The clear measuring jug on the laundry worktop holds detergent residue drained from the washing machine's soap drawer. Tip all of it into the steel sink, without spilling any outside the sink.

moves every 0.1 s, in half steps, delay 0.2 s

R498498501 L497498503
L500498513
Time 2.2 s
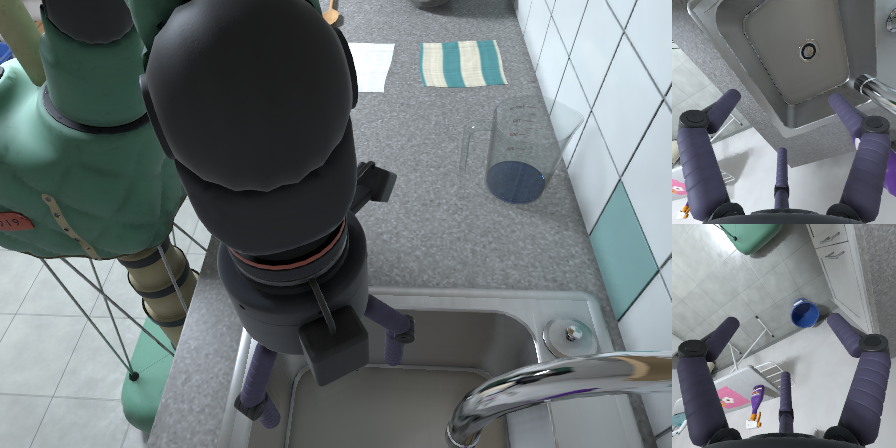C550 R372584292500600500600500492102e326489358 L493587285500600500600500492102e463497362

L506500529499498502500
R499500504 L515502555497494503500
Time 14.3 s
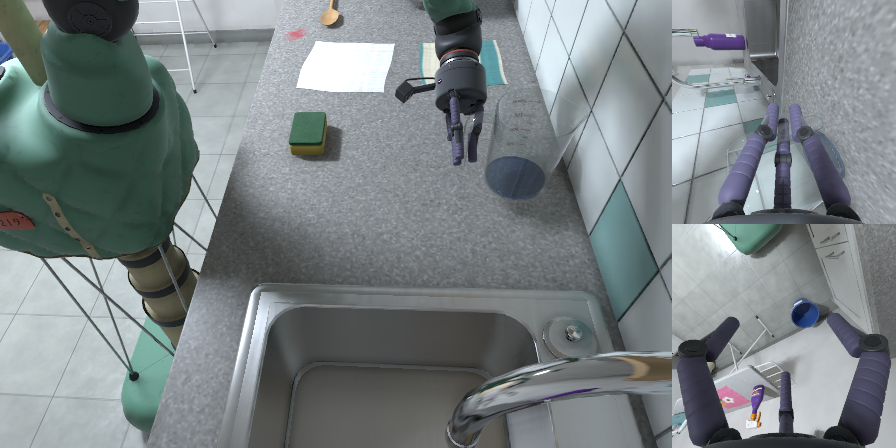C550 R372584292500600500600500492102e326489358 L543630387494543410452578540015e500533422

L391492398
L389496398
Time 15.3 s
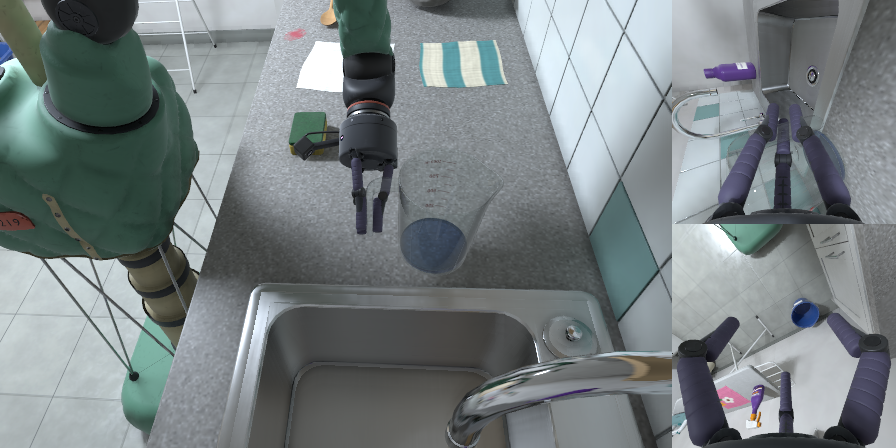C550 R372584292500600500600500492102e326489358 L502626348493543410451577540015e489514402

L412444411501502544500
L420442418501502546500
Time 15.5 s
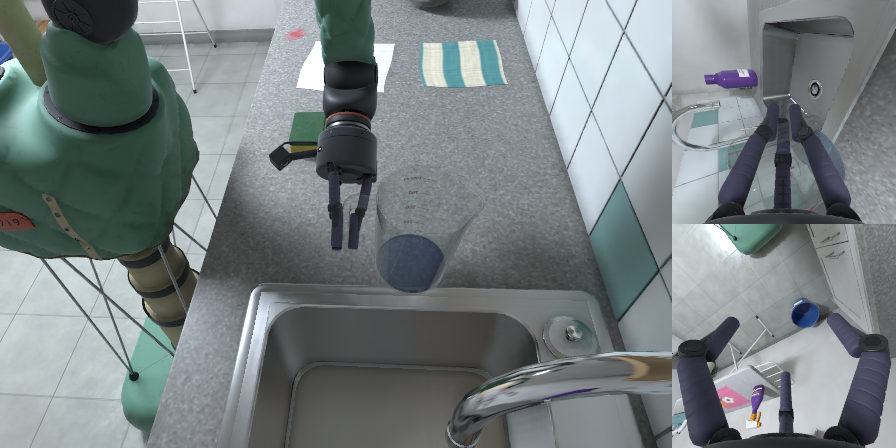C550 R372584292500600500600500492102e326489358 L493623340490543410446574541015e487511398

L428442420502500549500
L432446421502500551500
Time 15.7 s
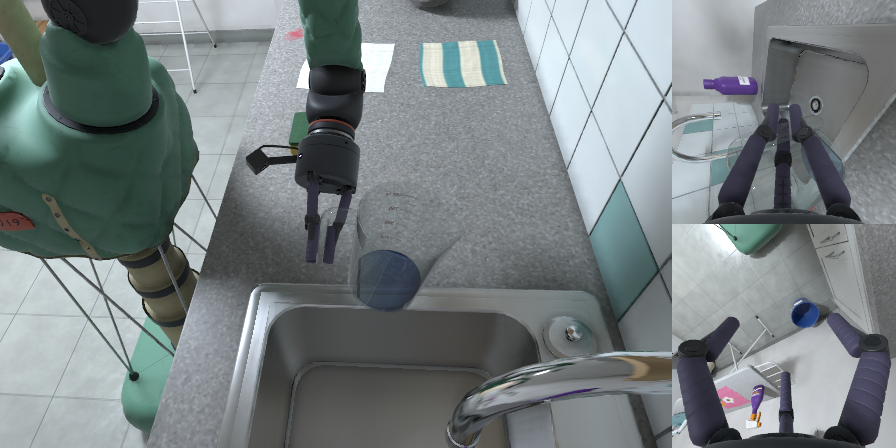C550 R372584292500600500600500492102e326489358 L486620333485542411438566542015e483508394

L436450422502500551500
L439456423502500551500
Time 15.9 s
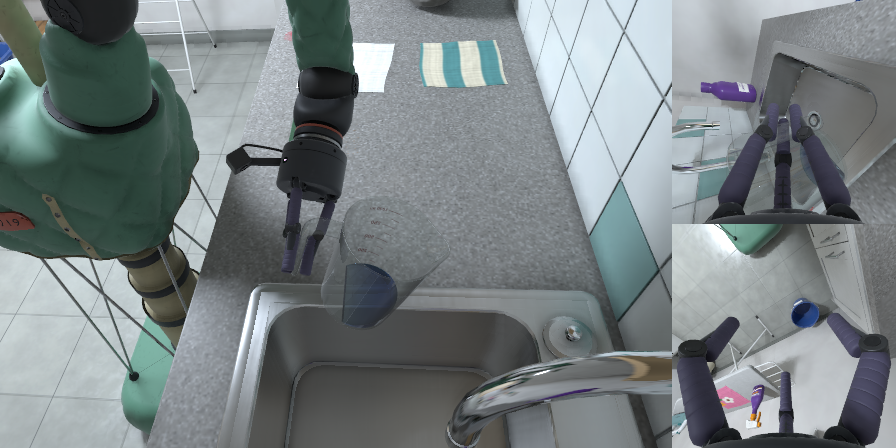C550 R372584292500600500600500492102e326489358 L480615327479540411430557543015e481505391

L443460425502500551500
L452464429502500551500
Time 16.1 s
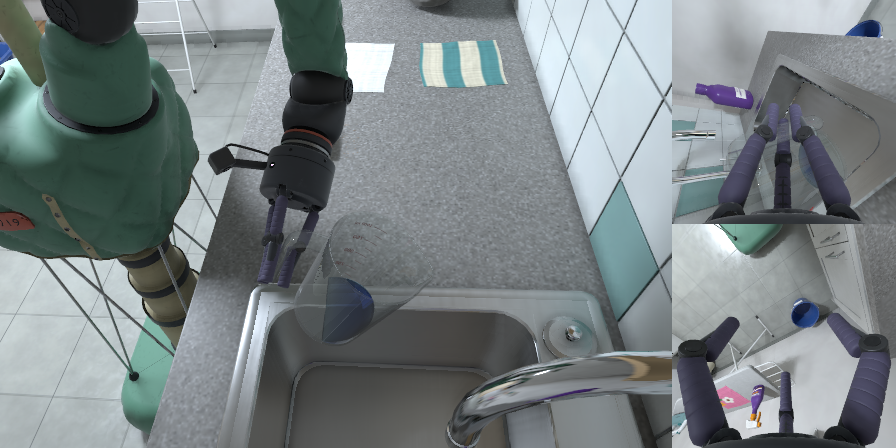C550 R372584292500600500600500492102e326489358 L475611320473538411422546543015e479503388

L461470436502500551500
L472474448502500549500
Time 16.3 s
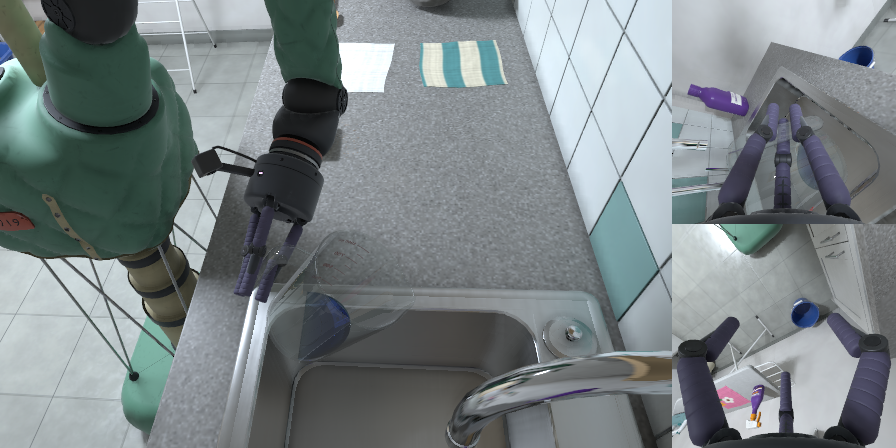C550 R372584292500600500600500492102e326489358 L470608314468535412417534544015e478503385

L481480459501500546500
L492486472501500538500
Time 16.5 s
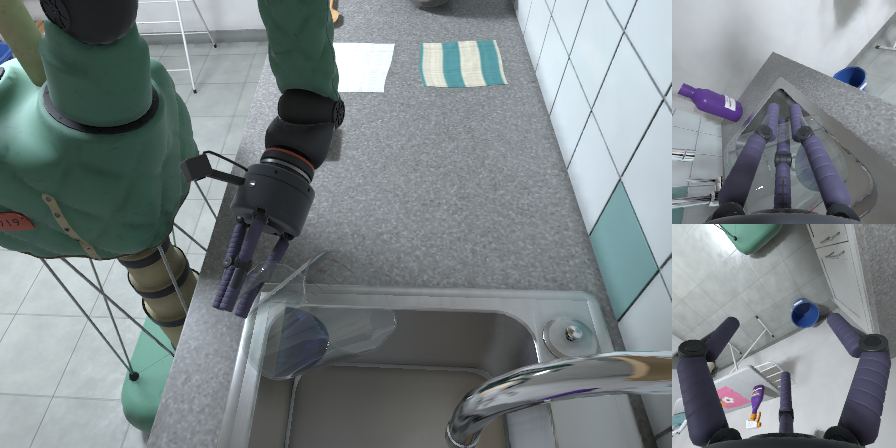C550 R372584292500600500600500492102e326489358 L467606309464531412413522544015e478503382

L497490482502500530500
L501494490501500519500
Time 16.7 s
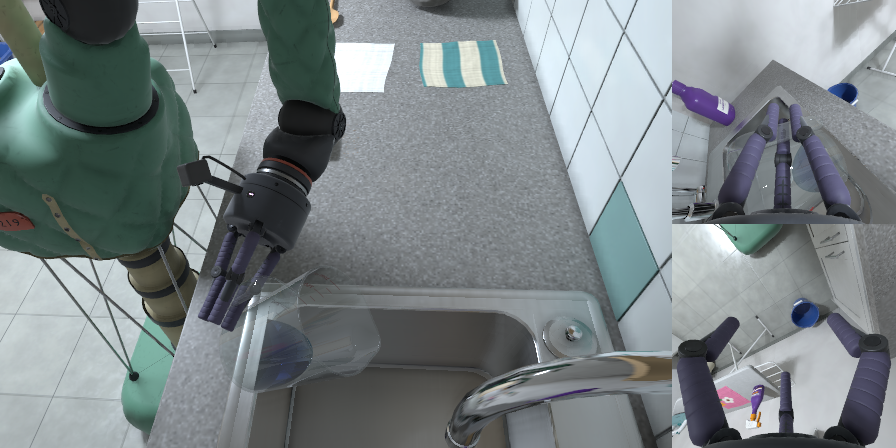C550 R372584292500600500600500492102e326489358 L465604305460527412411510544015e478504380

hold
hold
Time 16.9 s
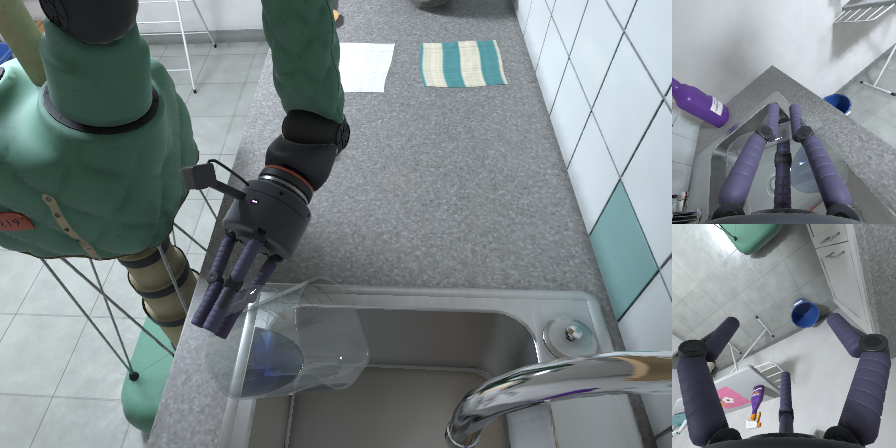C550 R372584292500600500600500492102e326489358 L464604303457523413410501544015e479506378

hold
hold
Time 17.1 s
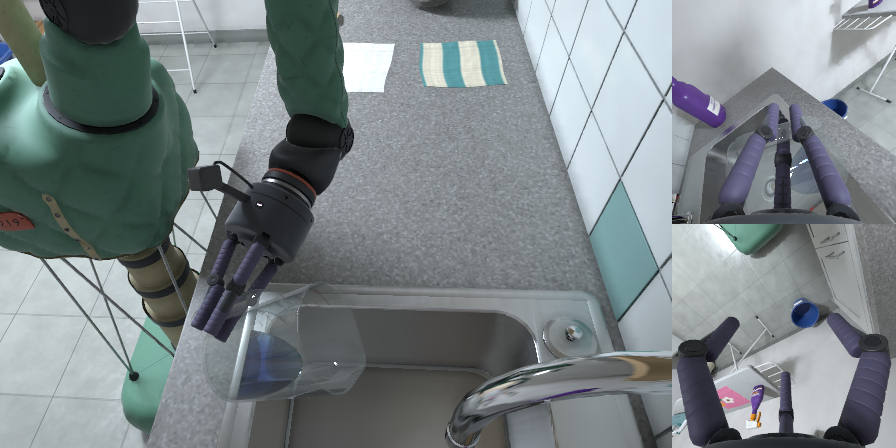C550 R372584292500600500600500492102e326489358 L465604302456522413410497544015e480507378

hold
hold
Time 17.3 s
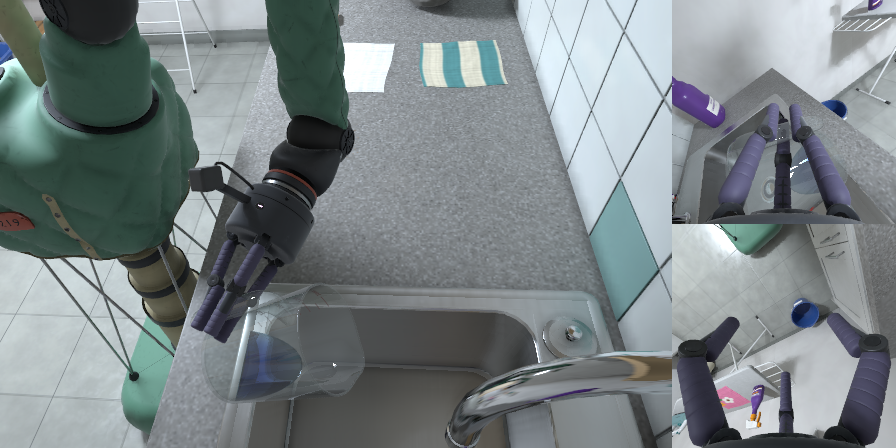C550 R372584292500600500600500492102e326489358 L465604302456521413410496544015e480507378

L499496504
hold
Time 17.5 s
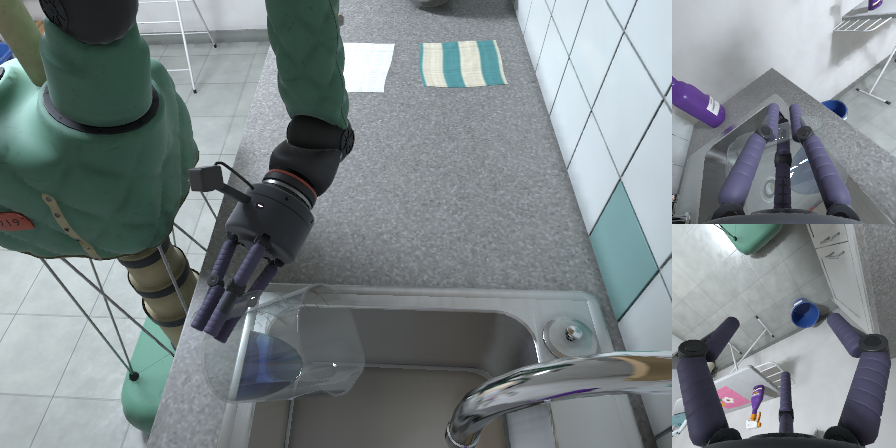C550 R372584292500600500600500492102e326489358 L465603302456521413410496544015e480507378

hold
L501498502501500504500
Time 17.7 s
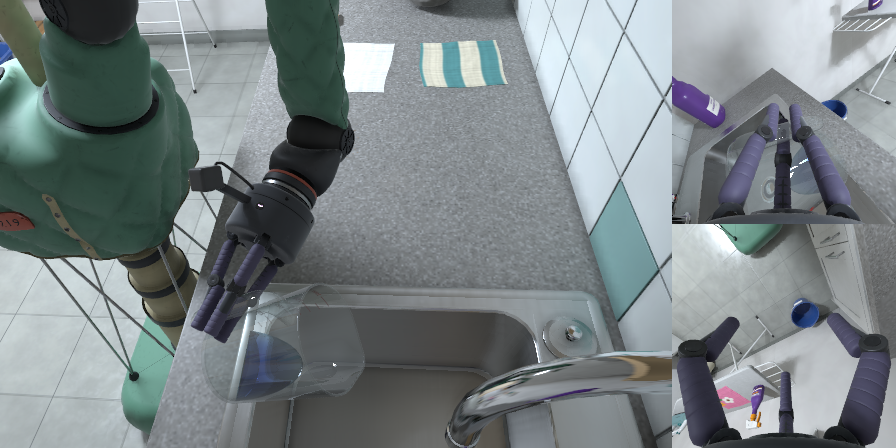C550 R372584292500600500600500492102e326489358 L465603302456521413410497544015e480507378

L506498500501500511500
L515498498501500519500
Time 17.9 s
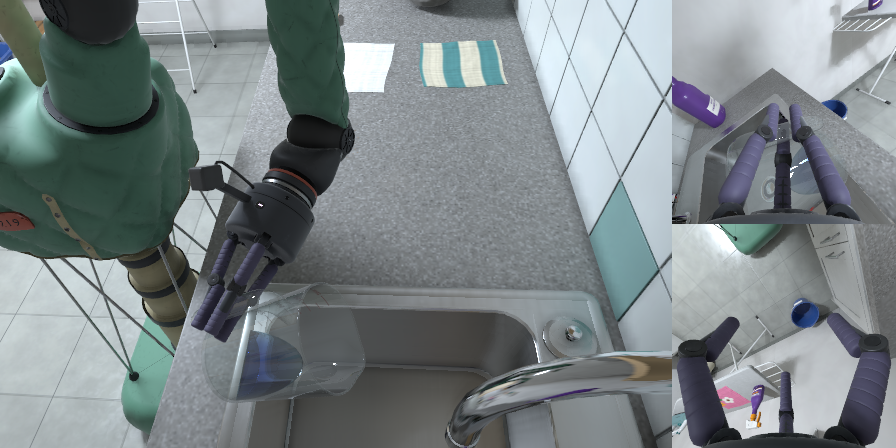C550 R372584292500600500600500492102e326489358 L465603302456521413410497544015e480507378

L523496499502500528500
L534498498502500536500
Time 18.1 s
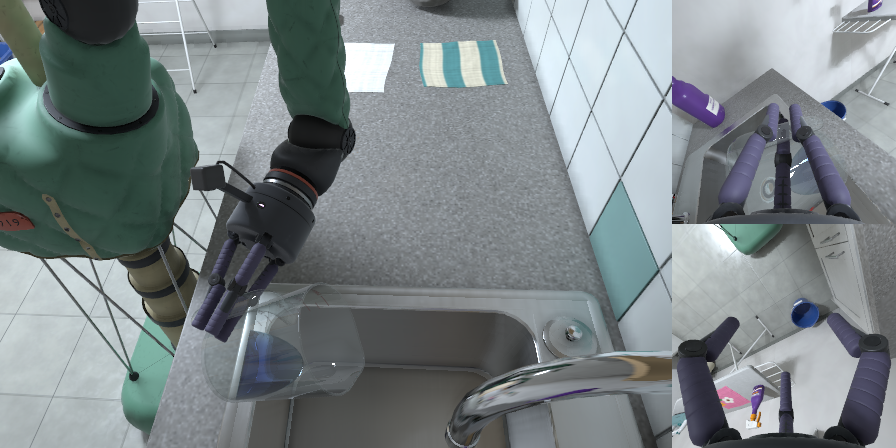C550 R372584292500600500600500492102e326489358 L465603302456521413410495544015e480507378

L542500500503500540500
L549500498502498542500
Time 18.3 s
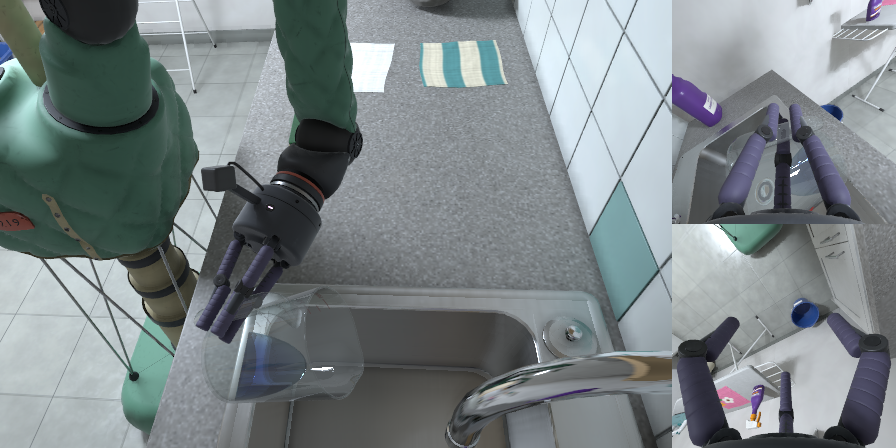C550 R372584292500600500600500492102e326489358 L467603302454518413411489544015e482509377

L552500499502498542500
L554496500501498544500
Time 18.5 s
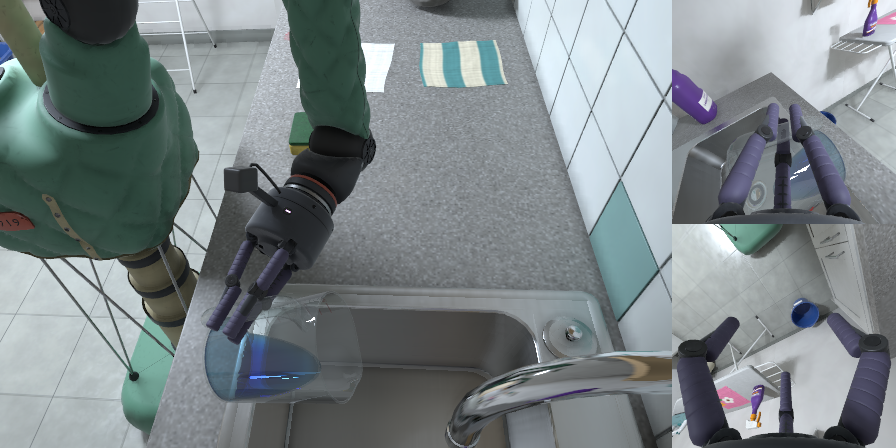C550 R372584292500600500600500492102e326489358 L470603301452514413413478544015e484512376

L556490500501500544500
L559484499501500544500
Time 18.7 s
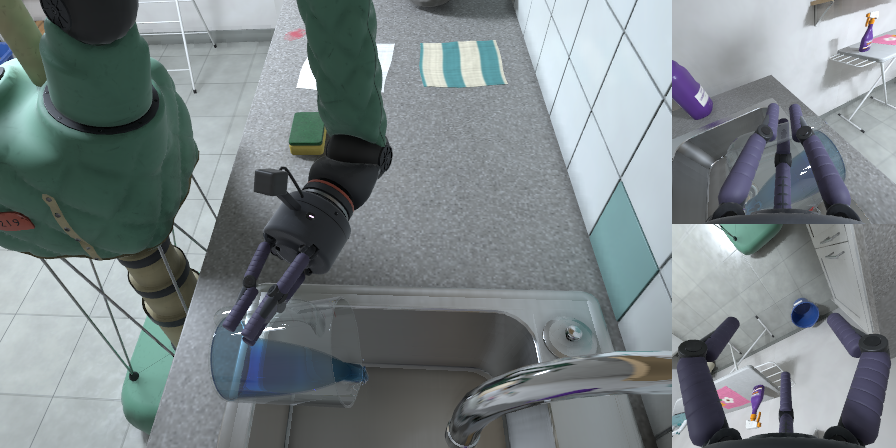C550 R372584292500600500600500492102e326489358 L474604301451509413416468544015e487515376

L561478497501500544500
L561478497503500545500
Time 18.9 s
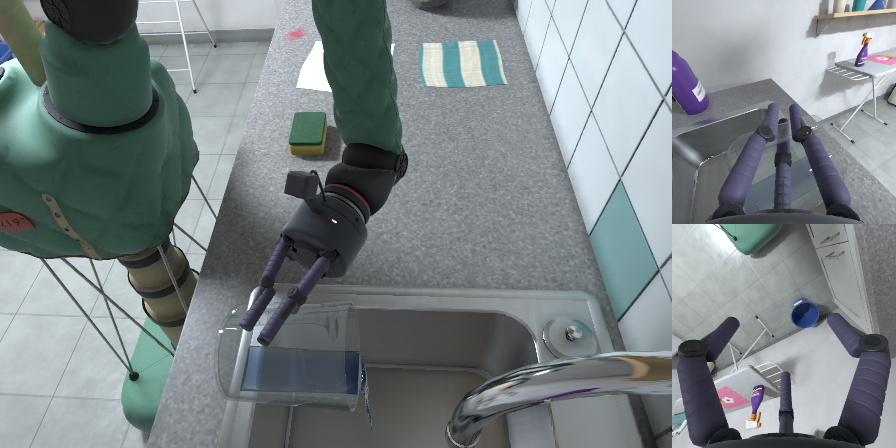C550 R372584292500600500600500492102e326489358 L478603301451504413420457543015e489519376

L563480498503500545500
L563484498503500545500
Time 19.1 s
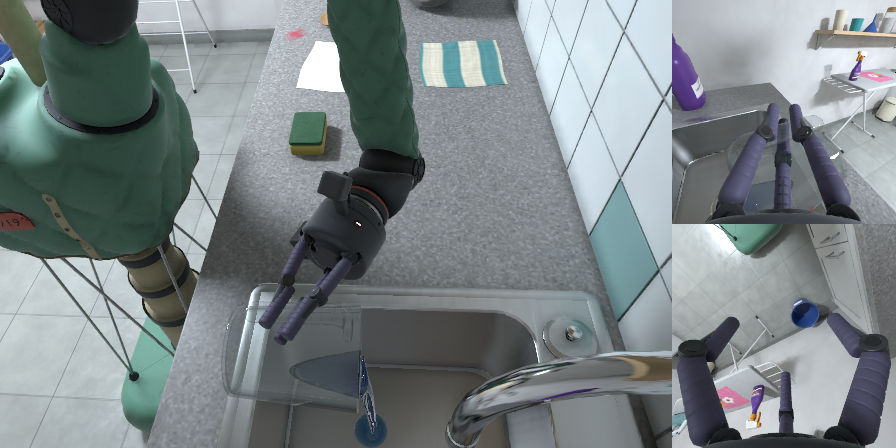C550 R372584292500600500600500492102e326489358 L483602300450499413426448543015e491521375

L565488499502498542500
L563490498503498540500
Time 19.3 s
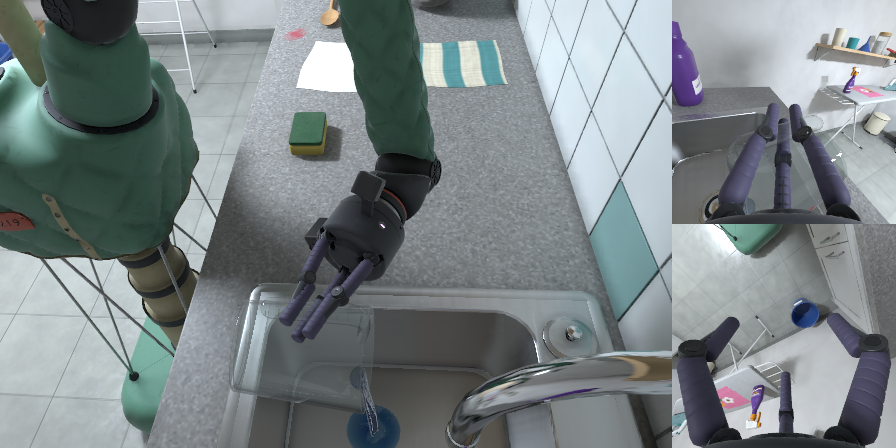C550 R372584292500600500600500492102e326489358 L488600300451494413433439542015e493524375

L556494500501498538500
L546496499501498532500
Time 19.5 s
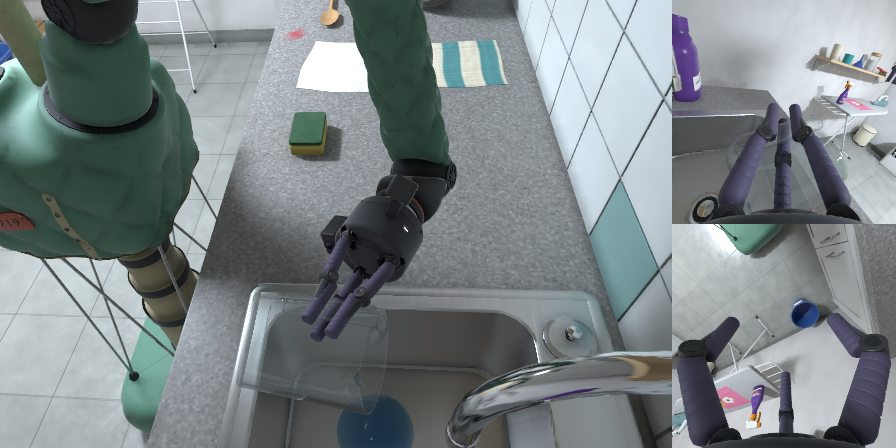C550 R372584292500600500600500492102e326489358 L494599299451489413441431542015e495527375

L533498501501500523500
L518498501500500515500
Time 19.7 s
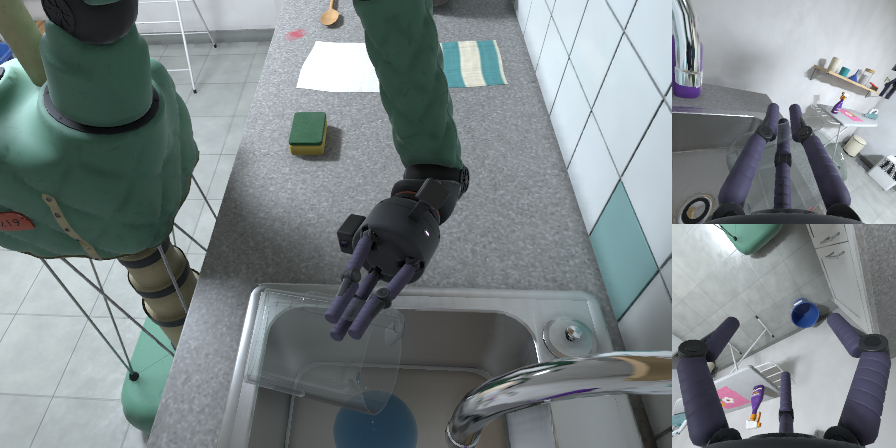C550 R372584292500600500600500492102e326489358 L499599299453485413449424541015e496530375

L508498502
hold
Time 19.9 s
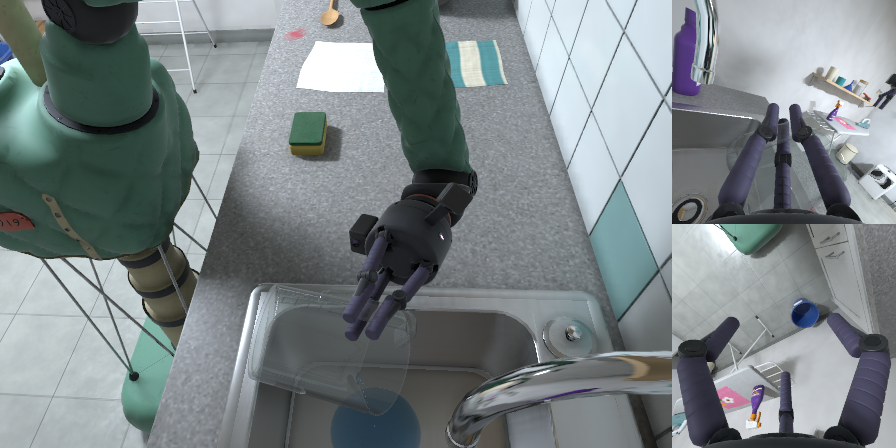C550 R372584292500600500600500492102e326489358 L502599299455482413455421540015e498532375

hold
hold
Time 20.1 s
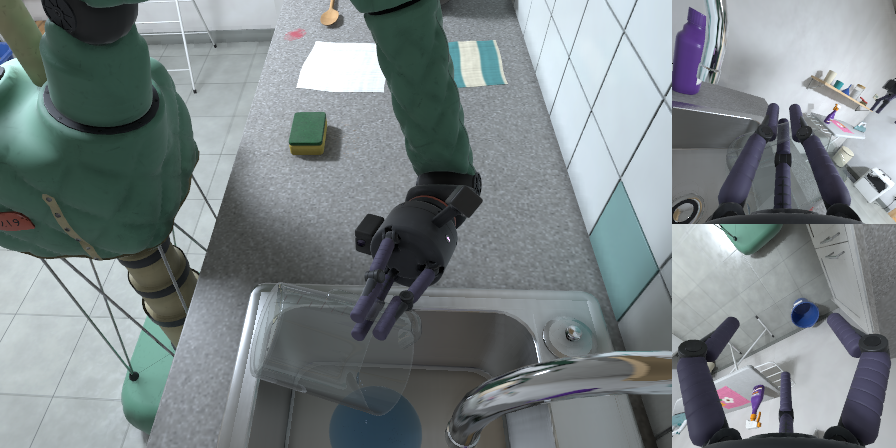C550 R372584292500600500600500492102e326489358 L503599299455480413457419540015e498533375

hold
hold
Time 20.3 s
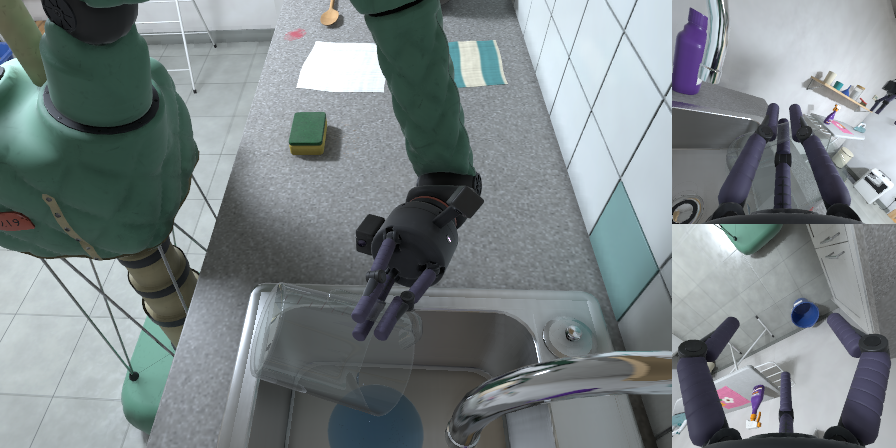C550 R372584292500600500600500492102e326489358 L503599299455480413457419540015e498533375

hold
hold
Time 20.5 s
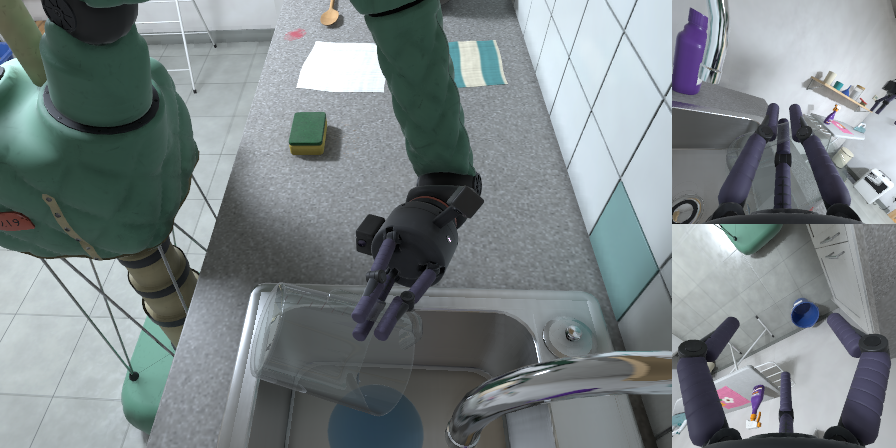C550 R372584292500600500600500492102e326489358 L503599299455480413457419540015e498533375

hold
hold
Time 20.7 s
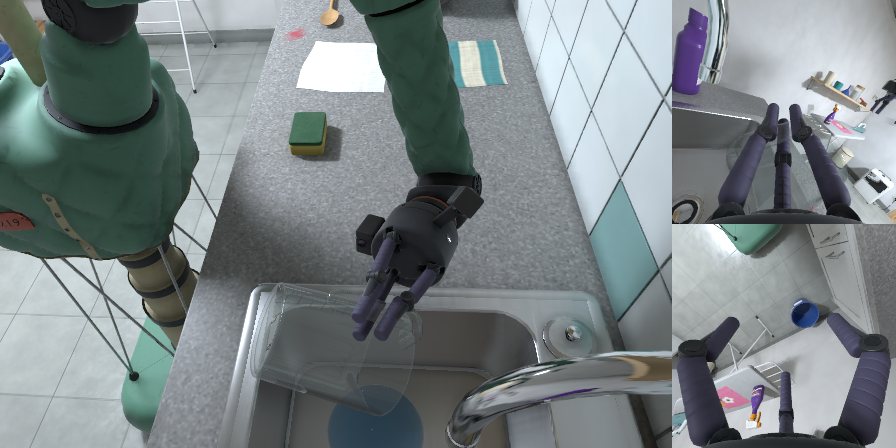C550 R372584292500600500600500492102e326489358 L503599299455480413457419540015e498533375

hold
L498498501500500494500
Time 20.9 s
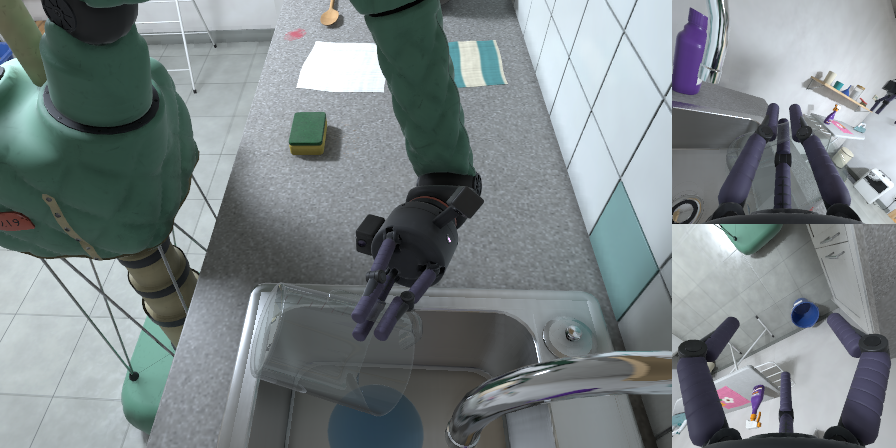C550 R372584292500600500600500492102e326489358 L503599299455480413457419540015e498533375

L498498501499500483500
L498500501499500468500
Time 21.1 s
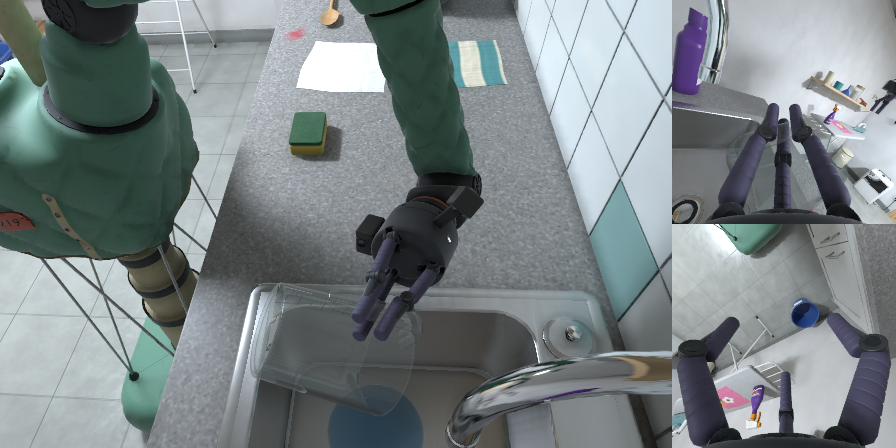C550 R372584292500600500600500492102e326489358 L503599299455480413457419540015e498533375

L497502503498500458500
L497508503497500447500
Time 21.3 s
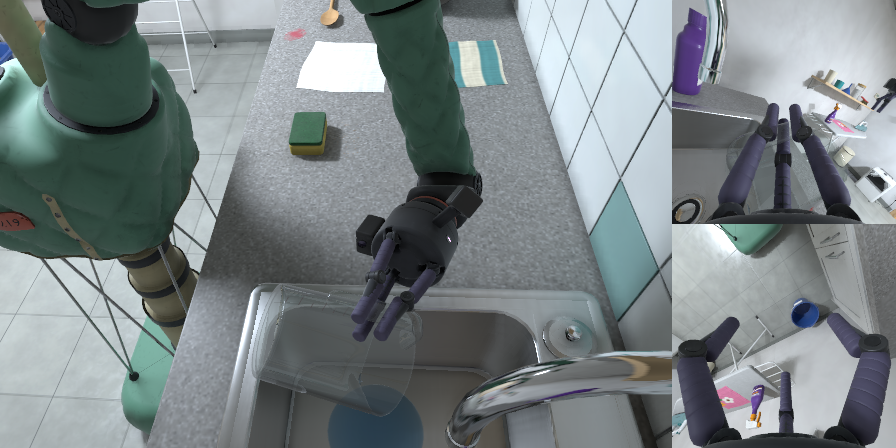C550 R372584292500600500600500492102e326489358 L503599299455481413455421541015e498533375

L497514503496500438500
L500520506495500434500
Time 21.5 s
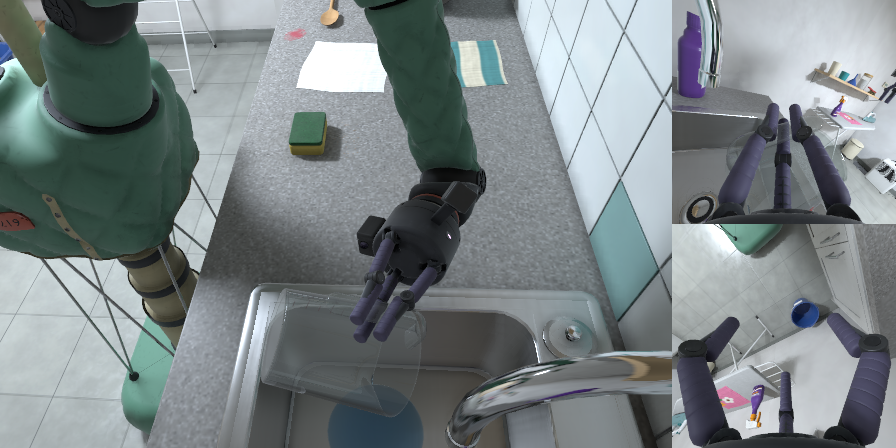C550 R372584292500600500600500492102e326489358 L503600298453485413447426541015e497532375

L503522511495500432500
L508518528497500432500
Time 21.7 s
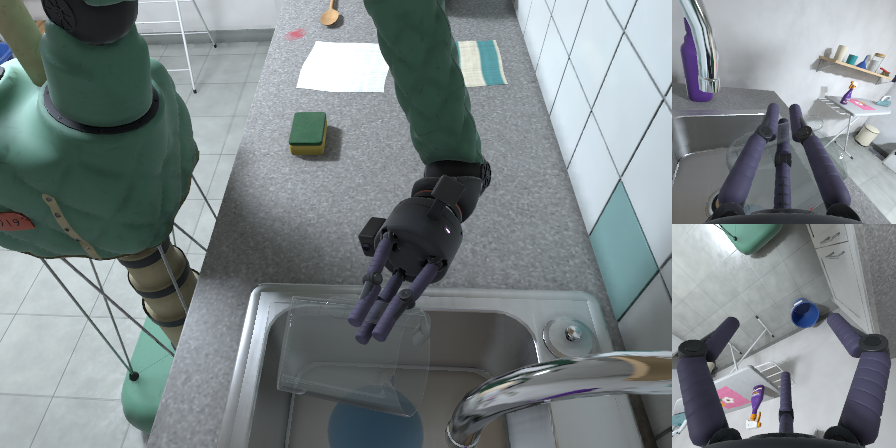C550 R372584292500600500600500492102e326489358 L503601299451492413436436542015e497530376

L514510544497500432500
L524502568497500432500
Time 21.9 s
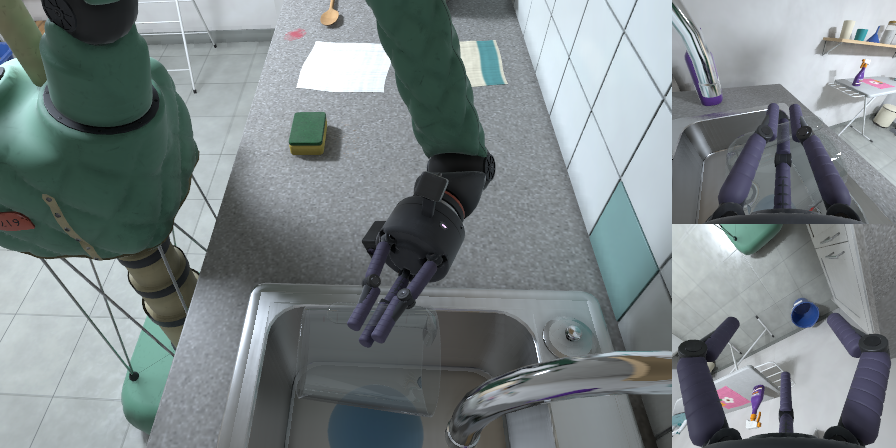C550 R372584292500600500600500492102e326489358 L503603299451499413425450543015e496528376

L532496587495500432500
L541498606495500432500
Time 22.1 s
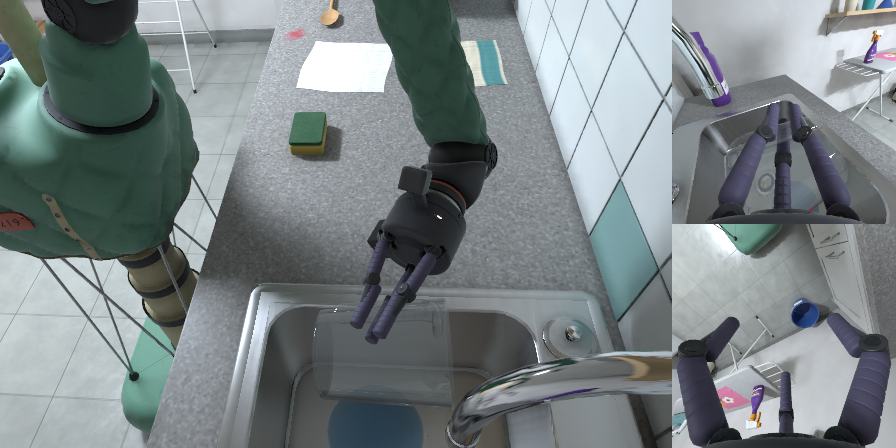C550 R372584292500600500600500492102e326489358 L504604301452507413417464543015e495525378

L547502621495500432500
L549510629495500432500
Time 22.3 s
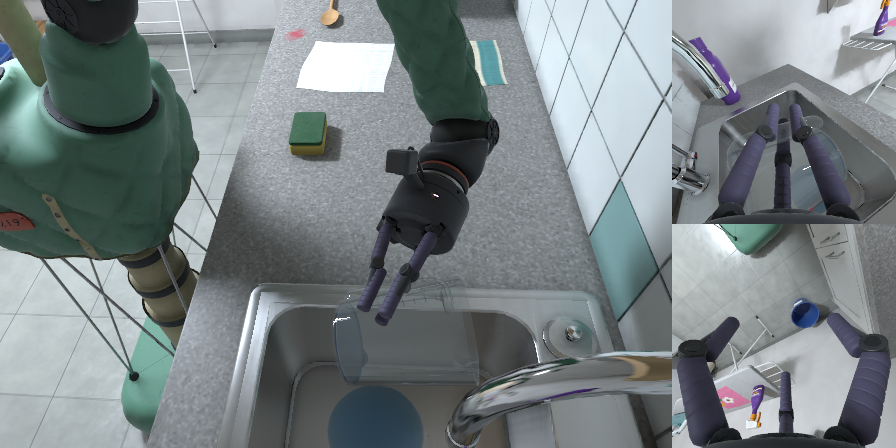C550 R372584292500600500600500492102e326489358 L507604307454515413412481543015e494521382

L552518633495500432500
L552528634495500434500
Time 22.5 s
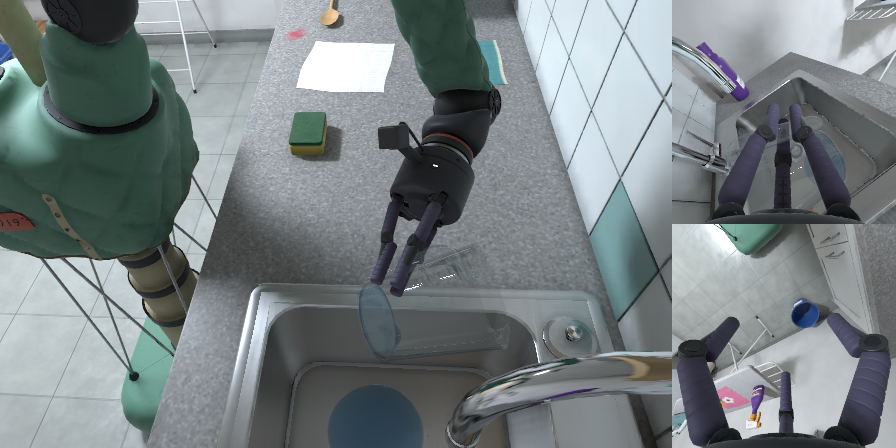C550 R372584292500600500600500492102e326489358 L511604316458522412410498543015e493517387

L552536634495500434500
L552544633495500434500
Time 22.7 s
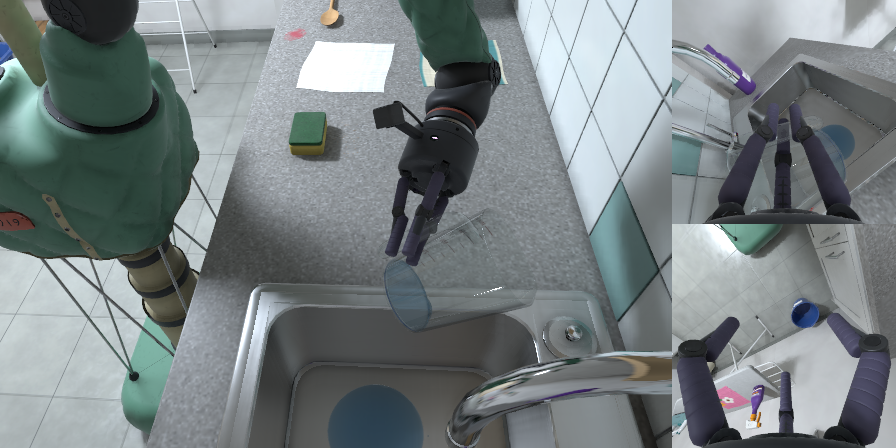C550 R372584292500600500600500492102e326489358 L515605326462528412411516543015e492515392

L552550633497500434500
L551558630497498434500
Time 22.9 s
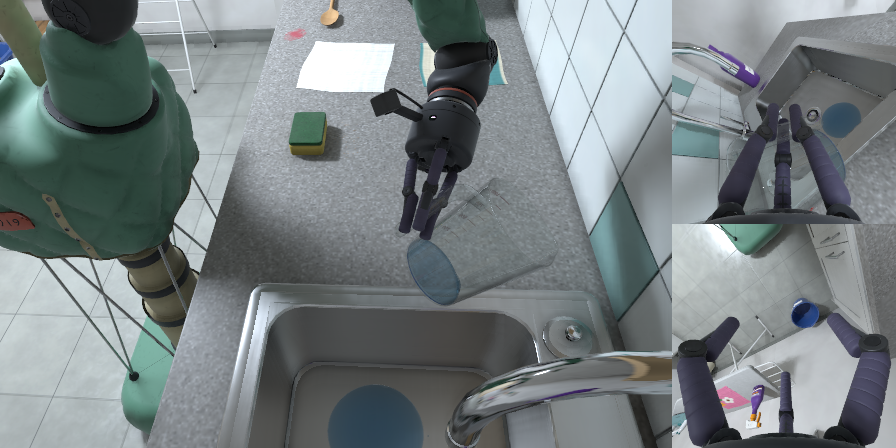C550 R372584292500600500600500492102e326489358 L520608336468532411415532542015e493515397

L553560629497498434500
L551560628496498436500e525542564
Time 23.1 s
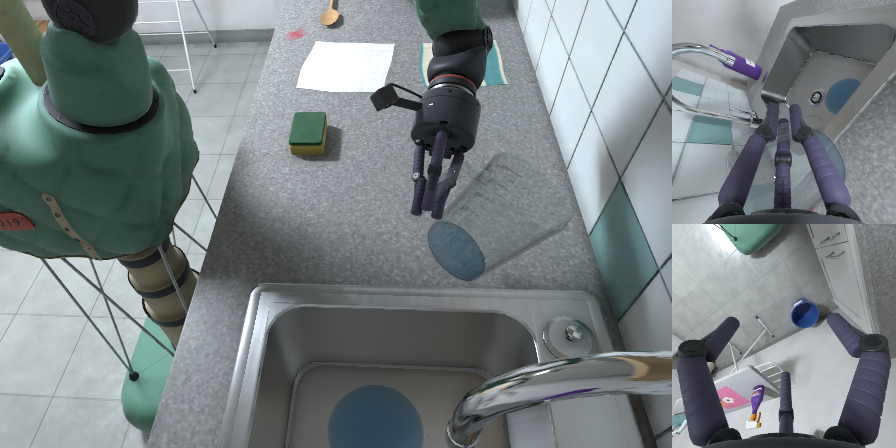C550 R372584292500600500600500492102e326489358 L524612346474536410422548542015e494516401

L553556631496498443500e528544567
L552546633497498455500e525548570
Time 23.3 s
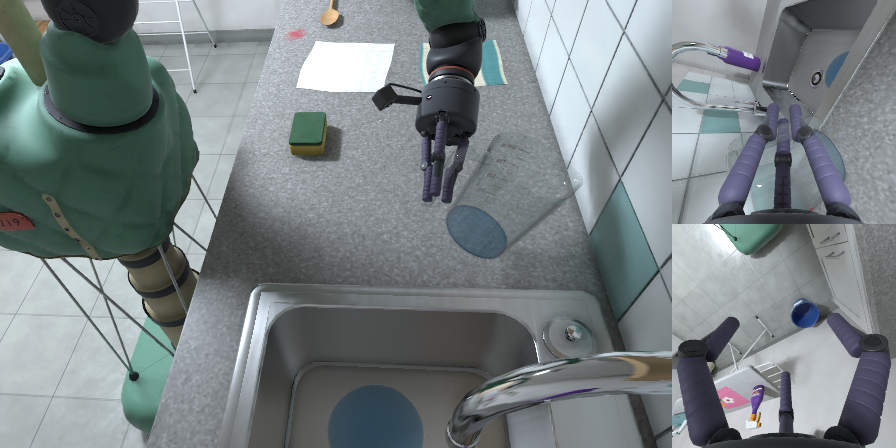C550 R372584292500600500600500492102e326489358 L528617356481538410432561540015e495519406

L550540632498498470500
L544538619
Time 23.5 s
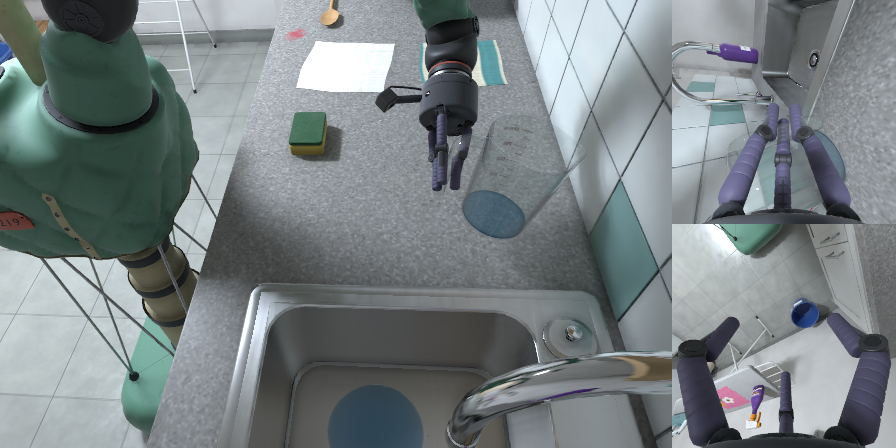C550 R372584292500600500600500492102e326489358 L533621366488540409443572539015e497522411

L537542599
L522546565
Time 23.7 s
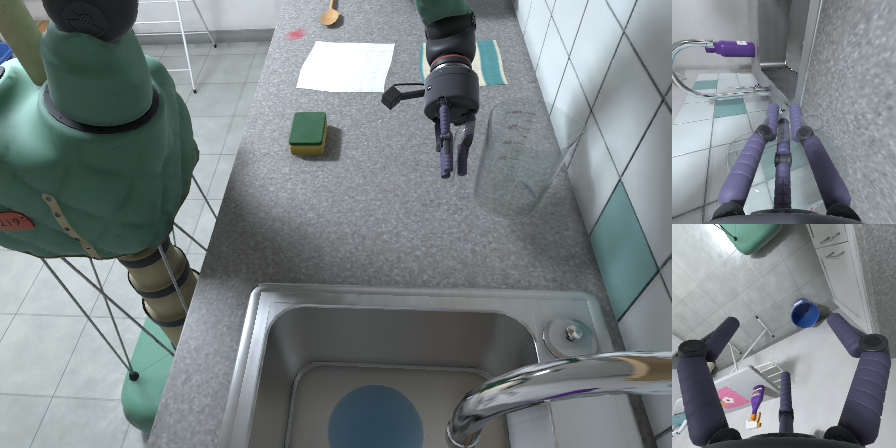C550 R372584292500600500600500492102e326489358 L537625376492540409450578538015e499526417

L512546535
L502540513
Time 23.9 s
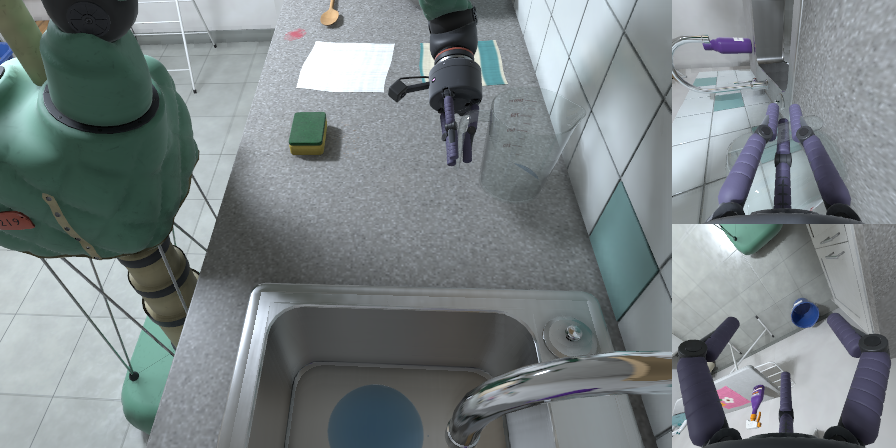C550 R372584292500600500600500492102e326489358 L541628385493540409452579538015e501531421

L501532504
hold
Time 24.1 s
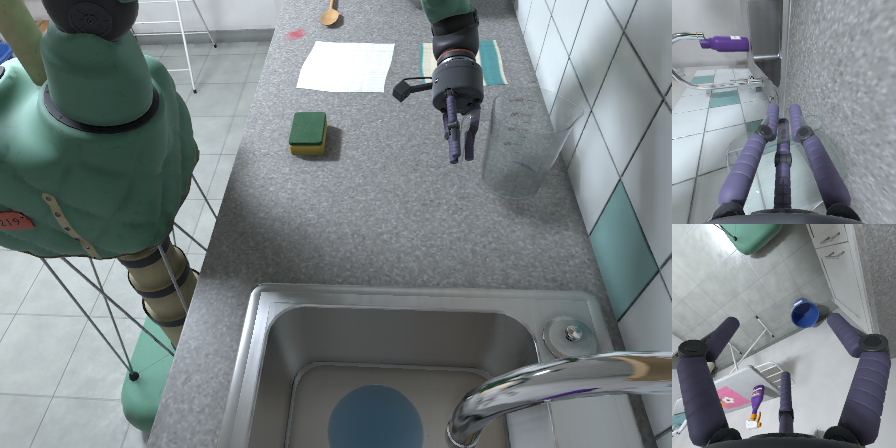C550 R372584292500600500600500492102e326489358 L543632389493540409452579538015e502536424

L498510501
hold
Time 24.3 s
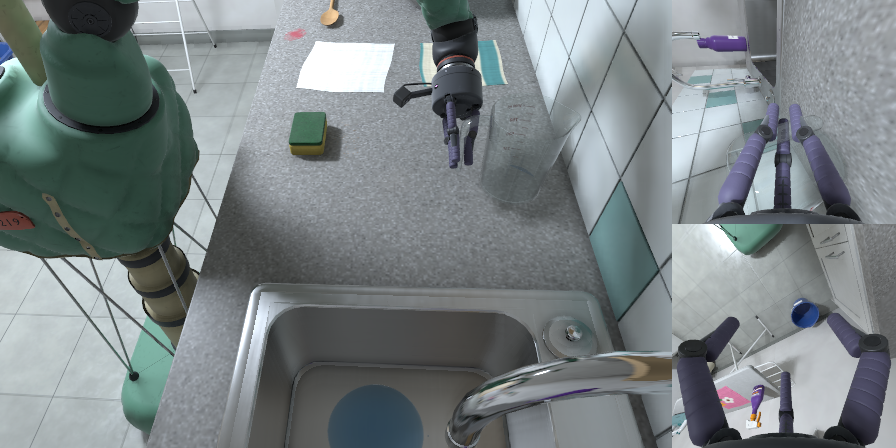C550 R372584292500600500600500492102e326489358 L543635389493540409452579538015e503538424

hold
hold
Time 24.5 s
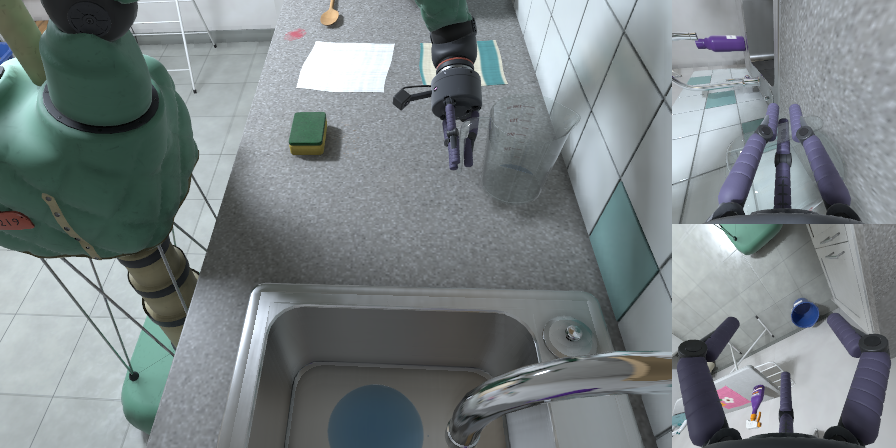C550 R372584292500600500600500492102e326489358 L543636389494540409454580538015e503539424

L498502501499500504529
hold
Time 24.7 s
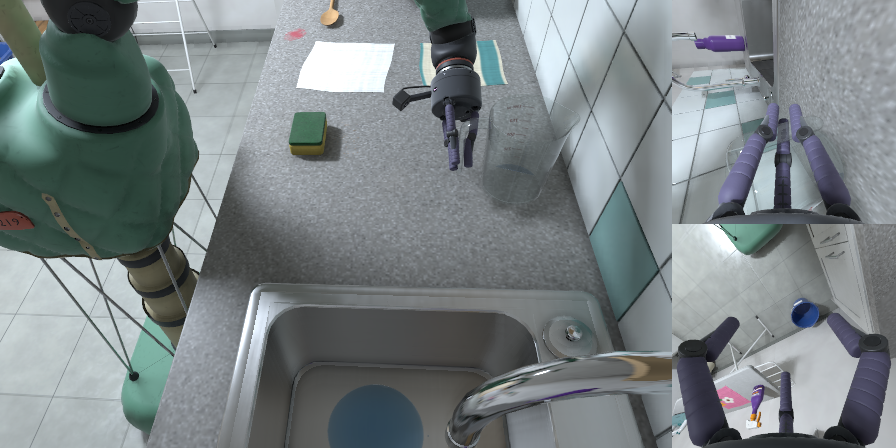C550 R372584292500600500600500492102e326489358 L543636389494541409454580539015e503538424

hold
hold
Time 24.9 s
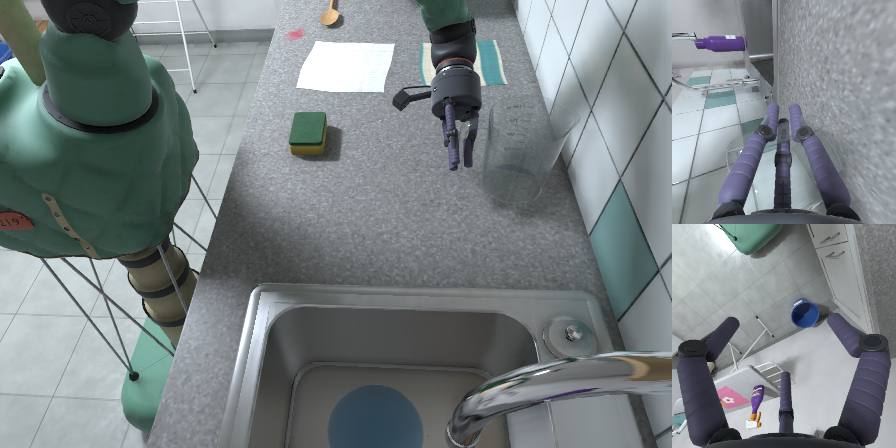C550 R372584292500600500600500492102e326489358 L543636389494541409454580539015e503538424

hold
hold
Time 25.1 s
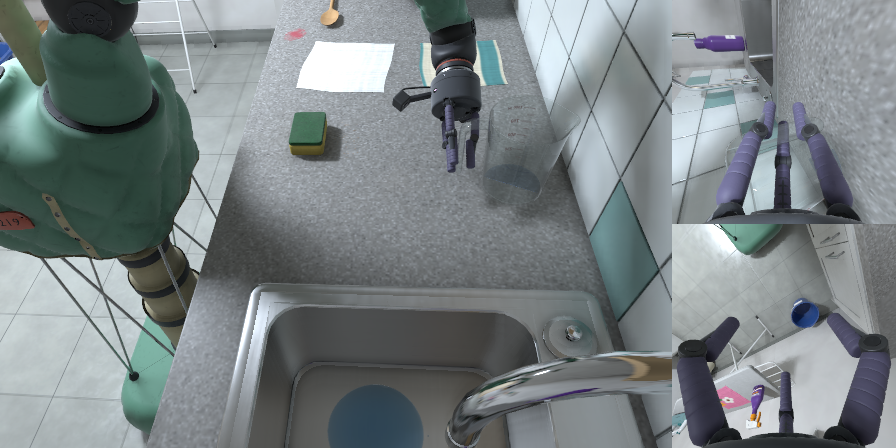C550 R372584292500600500600500492102e326489358 L543636389494541409453580538032e503539424

L497498503
L496494513
